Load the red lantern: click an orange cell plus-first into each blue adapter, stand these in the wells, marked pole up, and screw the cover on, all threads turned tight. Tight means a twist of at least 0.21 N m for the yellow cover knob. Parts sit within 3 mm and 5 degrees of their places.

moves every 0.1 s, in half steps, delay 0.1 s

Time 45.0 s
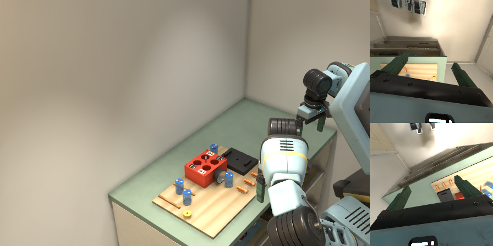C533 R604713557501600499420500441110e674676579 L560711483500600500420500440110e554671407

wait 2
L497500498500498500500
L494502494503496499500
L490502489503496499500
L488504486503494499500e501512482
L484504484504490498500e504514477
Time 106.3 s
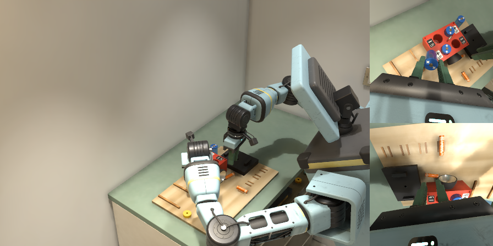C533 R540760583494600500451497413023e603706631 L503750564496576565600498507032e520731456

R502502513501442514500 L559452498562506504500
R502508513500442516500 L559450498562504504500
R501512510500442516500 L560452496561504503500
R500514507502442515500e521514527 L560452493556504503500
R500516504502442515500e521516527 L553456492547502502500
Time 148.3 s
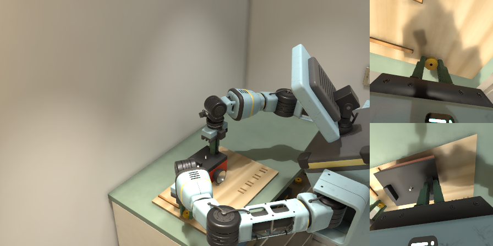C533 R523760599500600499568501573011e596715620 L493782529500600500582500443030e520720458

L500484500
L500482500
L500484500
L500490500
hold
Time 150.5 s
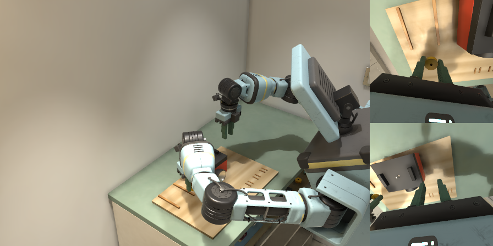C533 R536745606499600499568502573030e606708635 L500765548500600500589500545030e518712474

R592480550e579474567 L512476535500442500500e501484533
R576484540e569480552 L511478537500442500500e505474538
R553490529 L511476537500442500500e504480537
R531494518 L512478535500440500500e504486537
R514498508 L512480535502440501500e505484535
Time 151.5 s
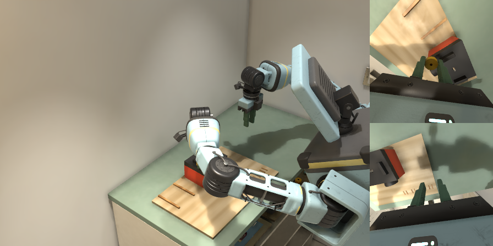C533 R560739619499600499568501573030e627704652 L507752569500600500493500600030e520703493

L514484539502440501500
L514486539502442501500
L513488540500442500500
L512492542500442500500
L514500543502442501500
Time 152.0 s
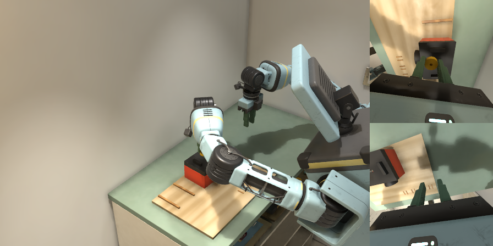C533 R560740618500600499568501573030e626704652 L510748579500600500446500584030e524700503

L516506544502442501500
L515514541502448501500
L513518538500456500500e517500538
L507518527500470500500
L504512516502482501500
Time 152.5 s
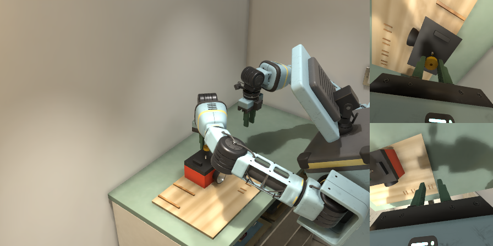C533 R560740619500600499568501573030e626704652 L514751591500600500411500545030e528700515

L503508506
L502502501500498500500
L500500500
R500500500
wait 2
L497502494
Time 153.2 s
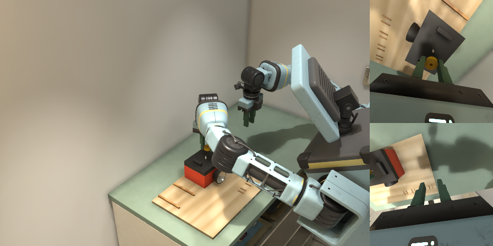C533 R560739618500600499568501573030e626704652 L515752592500600500408500540030e529700517

L494506487
L491512483
L492514482
L494516487
L496516495
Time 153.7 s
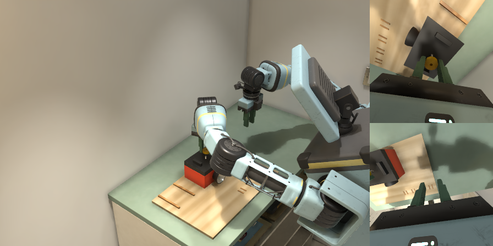C533 R560739618499600499568501573030e626704652 L513755589500600500408500540030e527701513

L498516499
L500516500
L500516500
L499514502
hold
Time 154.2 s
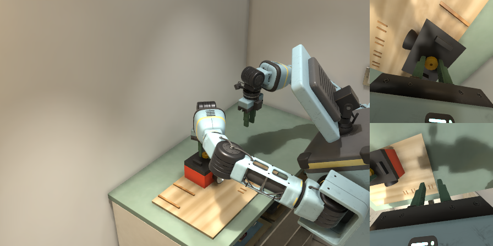C533 R560739618499600499568501573030e626704652 L513758588500600500408500540030e526703512

hold
hold
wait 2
L501504503500522500500
L499504502500548500500
L499504502500578500500
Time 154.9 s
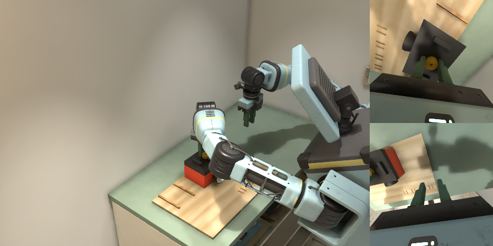C533 R560739618499600499568501573030e626704652 L513759588500600500413500550030e526703513

L499504502498600499500
L499504502498610499500
L500506500498612499500
L500506500497614501500
L500506500496614500500
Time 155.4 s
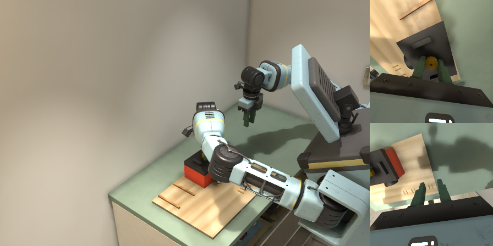C533 R560739618499600499568501573030e626704652 L512759588500600501490499599030e525706512

L500506500496614500500
L500506500496612500500e502506501
L500506500496612500500
L500506500496614500500
L498506499496614500500
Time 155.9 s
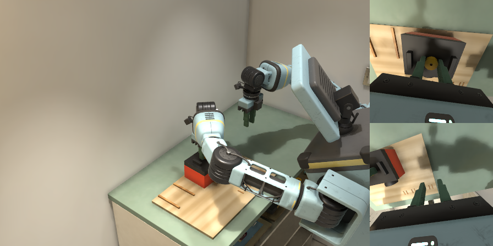C533 R560739618499600499568501573030e626703652 L512759589500600501582499558030e525708513

L498506499497612501500
L498506499497612501500
L498506499497612501500
L497506501497612501500
L497506501497614501500e501500505
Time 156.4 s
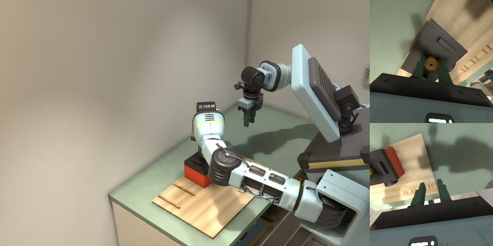C533 R560739618499600499568501573030e626704652 L513759589501600501591500458030e525710513

L497506501497614501500
L497506501497612501500
L497506501497612501500
L497506501497614501500
L499506502498614499500
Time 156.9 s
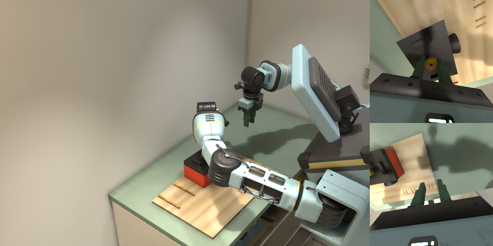C533 R560739618499600499568501573030e626703652 L513759588500600501519501402030e524711513

L502506501498612499500
L502506501497612501500
L502506501496612500500
L502506501496600500500
L502506501497582501511
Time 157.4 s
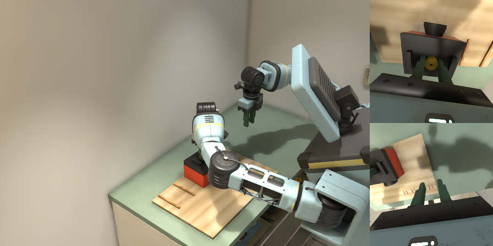C533 R560739618499600499568501573030e626703652 L512759588500600501418501442030e524713513

L503506502497550501500
hold
L499498502499494502500
L498496499500476500500
L498496499500442500500
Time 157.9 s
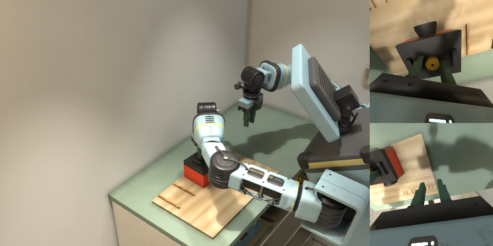C533 R560739619499600499568501573030e626703652 L513760589500600500407500464041e524713513

L497496501502410501500e502486501
L499498502502396501500
L500498500502390501500
L500502500502388501500
L500500500502388501500
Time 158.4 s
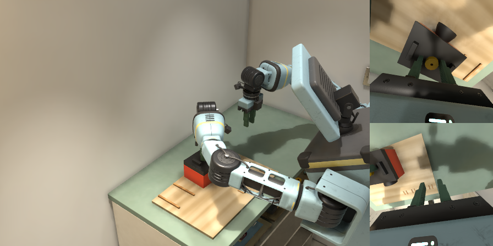C533 R560739618500600499568501573030e626703652 L513759589500600500468500405041e525711513

L500500500503388499500
L500500500503388499500
L498500499500390500500
L498500499500390500500
L500500500502388501500e501486498
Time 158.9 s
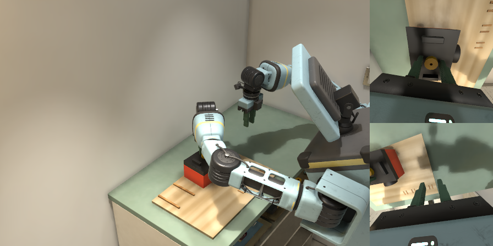C533 R560739618500600499568501573030e626703652 L512759588500600500567500425041e525711513

L500500500502388501500
L500498500502388501500
L500500500502388501500
L500500500502388501500
L500500500502388501500
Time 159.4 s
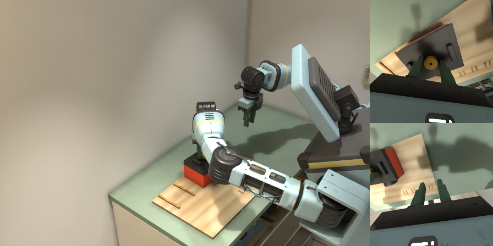C533 R560739618499600499568501573030e626703652 L512759589500600500598500522041e525709513

L500500500502390501500
L500500500500390500500
L500500500500388500500
L500500500502388501500
L500500500502388501500e503488499
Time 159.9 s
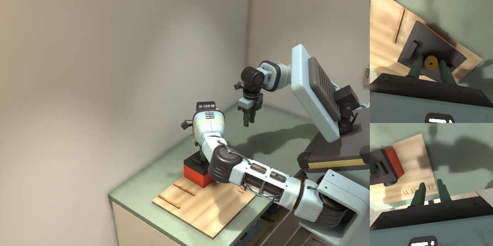C533 R560739618499600499568501573030e626704652 L512759588500600500539500592041e525707513

L500500500502388501500
L500500500502390501500
L500500500502390501500
L500500500500388500500
L500500500500392500500
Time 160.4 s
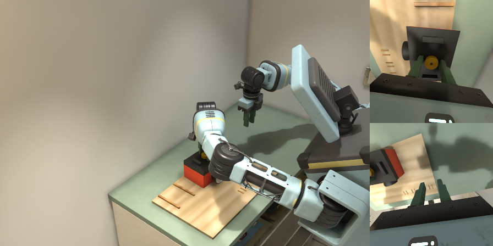C533 R560739618499600499568501573030e626704652 L512759588500600500432500573041e526705513

L500500500502412501500
L500500500502438501500
L500500500500466500500e504490498
hold
hold
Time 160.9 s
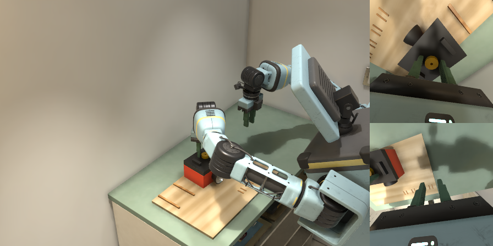C533 R560739618499600499568501573030e626704652 L512759589500600500402500521041e526703513

hold
hold
L498498499500490500500
L498498499500480500460
L499498497500486500500
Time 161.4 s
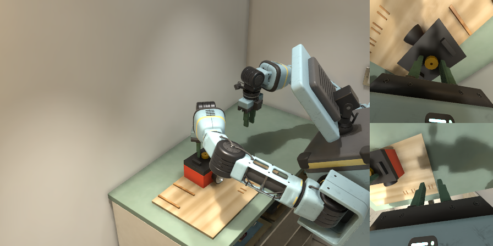C533 R560739618500600499568501573030e626704652 L512759588500600500401500516041e527702513

hold
L498500499500498500500
L498500499500500500500
L498500499500508500500
L498502499500522500500
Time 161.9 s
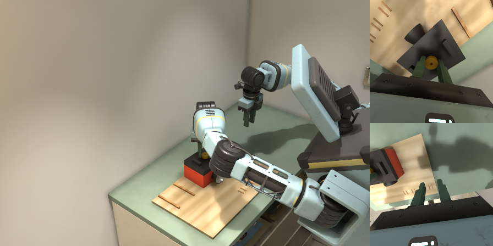C533 R560739619499600499568501573030e626703652 L512759588500600500401500513030e527702513

L500502500500552500500
L500502500500584500500
L500502500498604499500
L500502500498610499500
L500502500498612499500
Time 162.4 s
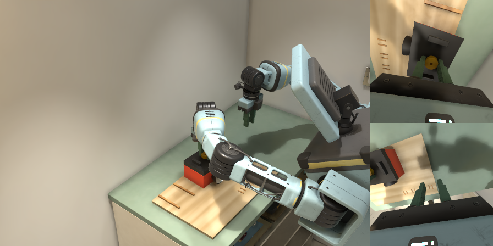C533 R560739618499600499568501573030e626703652 L512759588500600501431499573030e526704513

L501502498497612498500
L501502498497612498500
L501502498496612500500
L501502498496612500500
L501502498496610500500
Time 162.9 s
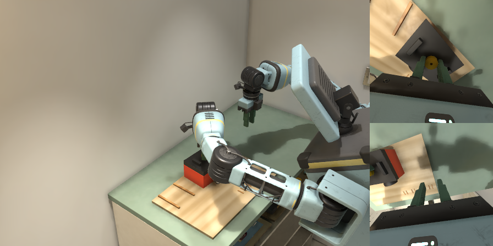C533 R560739618500600499568501573030e626704652 L512759589500600501529499596030e525707512

L501502498496610500500e501502503
L501502498496612500500
L499502497497612501500
L499502497497612501500
L499502497496612502500
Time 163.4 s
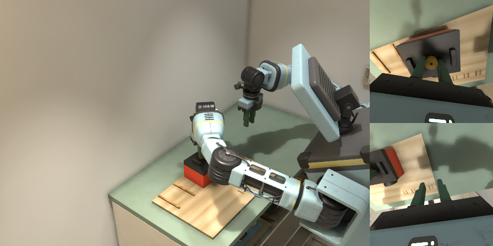C533 R560740619499600499568501573030e626703652 L512759589501600501598499522030e525709512

L499502497496612502500
L499502497497612501500
L499502497497612501500
L499502497497612501500
L499502497497612501500
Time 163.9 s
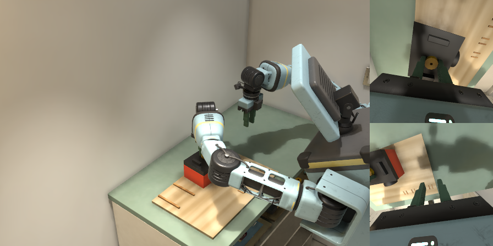C533 R560740619500600499568501573030e626703652 L512759588501600501567500426030e524711513

L499502497497612501500e501496503
L498502499497610501500
L498502499497610501500
L498502499497612501500
L498502499497612501500
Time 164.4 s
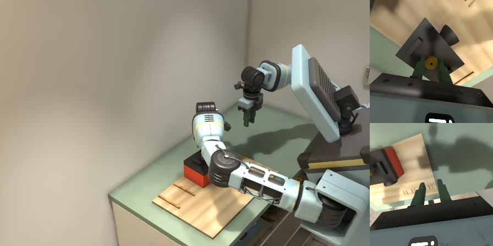C533 R560739618499600499568501573030e626704652 L512759588501600501469501405030e524711513

L498502499497610501500
L498502499496600502500
L498502499496584502511
L500502500497552501500
L500500500499520502500
